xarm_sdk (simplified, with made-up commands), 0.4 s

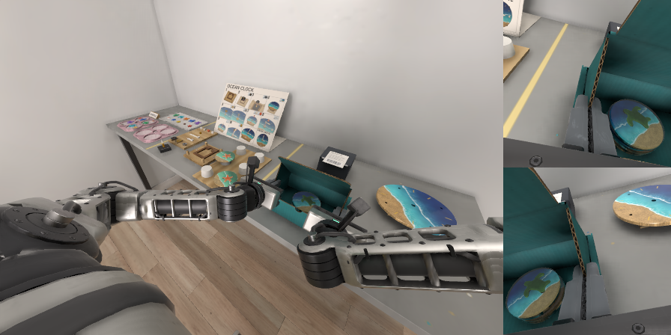R 474 11 100, 93 -8 -36, -9 -100 0, 2. L 490 204 98, 93 -7 -36, -7 -100 0, 2. Base. Camera 113 48 452, 67 44 -59, 55 -83 0
right.set_servo_cartesian([474.2, 10.7, 99.6, -179.8, -68.8, -5.1])
right.set_gripper_position(15)
left.set_servo_cartesian([489.7, 203.9, 97.7, 179.3, -69.2, -3.5])
left.set_gripper_position(15)
base.move(0.0, 0.0, 0.0)

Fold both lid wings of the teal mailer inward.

right.set_servo_cartesian([473.0, 10.5, 100.0, -179.8, -68.8, -5.1])
right.set_gripper_position(115)
left.set_servo_cartesian([490.1, 204.2, 97.6, 179.6, -69.1, -3.5])
left.set_gripper_position(0)
base.move(0.1, 0.0, 0.0)
